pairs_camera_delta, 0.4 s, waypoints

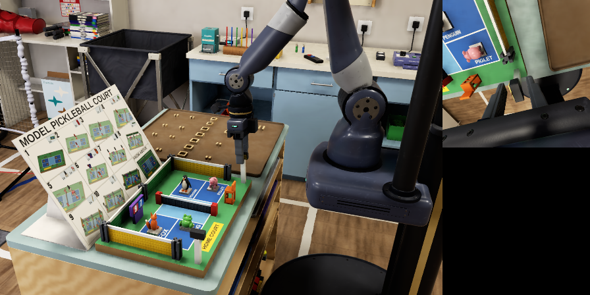R 60 27 1193, 5 95 31, 33 -31 89, 36. Base. Camera 656, 1 -90 -44

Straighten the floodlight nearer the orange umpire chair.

position x=+0 y=+1 z=+1 rotation rx=+0.0 ry=-0.1 rz=+0.1 grip=-36 | base forward=+0 left=+0 turn_left=+0.0
